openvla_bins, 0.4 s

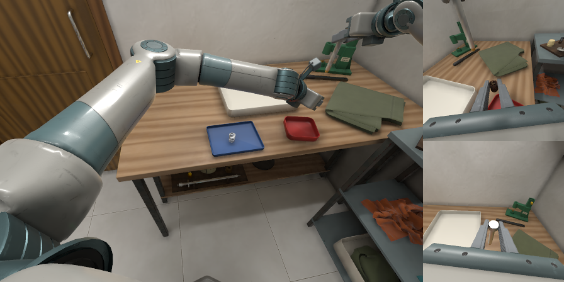R 420 -331 636, 1 -27 96, 100 0 -1, 28. L 379 -147 719, 71 3 70, 54 61 -57, 23. Base. Head 22 47. Camera 539, 0 -68 -73

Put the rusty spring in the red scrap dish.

128 128 128 128 128 128 35 128 128 128 128 128 128 0 84 126 133 128 128
